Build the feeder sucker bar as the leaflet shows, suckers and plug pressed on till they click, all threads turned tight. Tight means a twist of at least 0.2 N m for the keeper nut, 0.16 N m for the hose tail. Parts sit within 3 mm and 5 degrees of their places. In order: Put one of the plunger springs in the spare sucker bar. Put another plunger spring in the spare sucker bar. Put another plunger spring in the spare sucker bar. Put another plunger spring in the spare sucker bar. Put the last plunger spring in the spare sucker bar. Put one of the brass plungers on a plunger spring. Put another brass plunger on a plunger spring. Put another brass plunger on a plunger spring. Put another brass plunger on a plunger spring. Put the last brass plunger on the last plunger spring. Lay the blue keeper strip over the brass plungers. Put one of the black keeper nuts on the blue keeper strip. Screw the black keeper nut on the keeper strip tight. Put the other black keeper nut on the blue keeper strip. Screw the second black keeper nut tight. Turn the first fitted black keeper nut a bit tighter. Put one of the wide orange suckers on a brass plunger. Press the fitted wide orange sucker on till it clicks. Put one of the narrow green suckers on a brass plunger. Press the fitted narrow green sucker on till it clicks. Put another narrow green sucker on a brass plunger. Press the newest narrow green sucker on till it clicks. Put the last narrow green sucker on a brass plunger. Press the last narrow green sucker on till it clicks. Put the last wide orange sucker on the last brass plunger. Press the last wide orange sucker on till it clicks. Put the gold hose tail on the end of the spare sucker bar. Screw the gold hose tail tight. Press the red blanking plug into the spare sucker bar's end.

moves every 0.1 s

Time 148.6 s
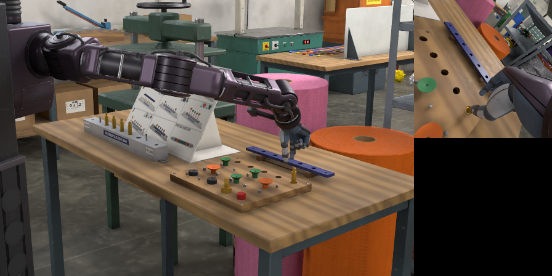C515 R554613619499600500552500585012t513522605i512557606m506536562r491534555l482533550e483552578

hold
hold
hold
hold
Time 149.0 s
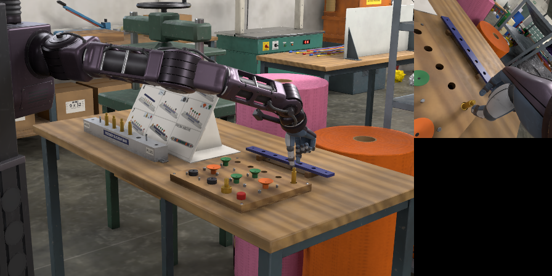C515 R556614618500600500552500585012t513522605i512557606m506536562r491534555l482533550e485551581

R499499501
R498502501
R498508500
R498513500
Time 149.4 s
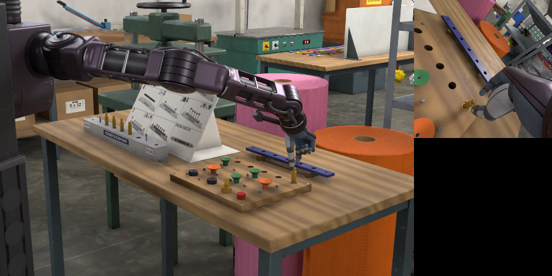C515 R556616618499600500552500585012t513522605i512557606m506536562r491534555l482533550e485551582

R498515500
R498514501
R498511500
R498507501
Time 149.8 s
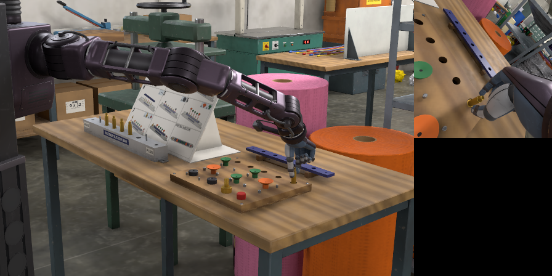C515 R556622618499600500552501585012t513522605i512557606m506536562r491534555l482533550e487551586

hold
R498500500
hold
Rt500506500i501493500
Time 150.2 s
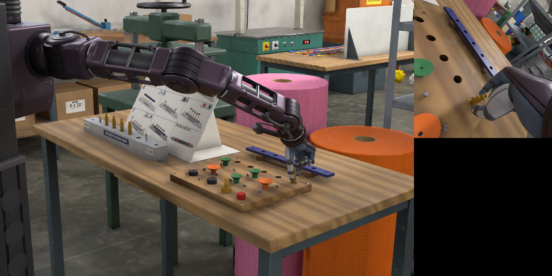C515 R556623617500600500552500585012t513522605i512557606m506536562r491534555l482533550e487551586

hold
Rt500506500i501493500
Rt500505500i501493500
Rt500505500i501493500
